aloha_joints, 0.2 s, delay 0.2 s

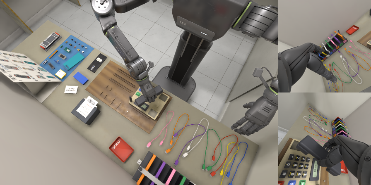R joints 88 35 -110 107 77 -34 8, 466 -17 990, 0 0 -100, 36 93 0, 36, tips 12 13 105, 18 62 105, 3 63 105, -11 63 102, -24 58 92. L joints 129 89 -109 131 79 -77 43, 423 332 1208, 0 0 -100, -100 0 0, 81, tips 13 10 103, 18 -89 104, 3 -90 105, -11 -90 102, -24 -88 86. Torso joints 831. Base. Camera 711 111 1738, -28 -23 -93, -58 81 -3
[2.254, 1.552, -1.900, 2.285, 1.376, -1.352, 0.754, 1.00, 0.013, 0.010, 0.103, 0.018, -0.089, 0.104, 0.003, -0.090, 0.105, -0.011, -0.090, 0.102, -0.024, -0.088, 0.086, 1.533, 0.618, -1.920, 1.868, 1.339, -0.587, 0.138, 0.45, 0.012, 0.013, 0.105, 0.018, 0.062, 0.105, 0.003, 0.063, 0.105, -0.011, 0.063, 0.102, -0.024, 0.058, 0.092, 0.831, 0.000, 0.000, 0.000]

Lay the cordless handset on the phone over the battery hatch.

[2.257, 1.550, -1.897, 2.286, 1.380, -1.356, 0.756, 1.00, 0.013, 0.010, 0.103, 0.018, -0.089, 0.104, 0.003, -0.090, 0.105, -0.011, -0.090, 0.102, -0.024, -0.088, 0.086, 1.348, 0.397, -1.909, 1.592, 1.647, -0.548, -0.491, 0.27, 0.013, 0.037, 0.099, 0.017, 0.050, 0.102, 0.003, 0.056, 0.103, -0.010, 0.060, 0.102, -0.024, 0.058, 0.092, 0.830, 0.000, 0.000, 0.000]
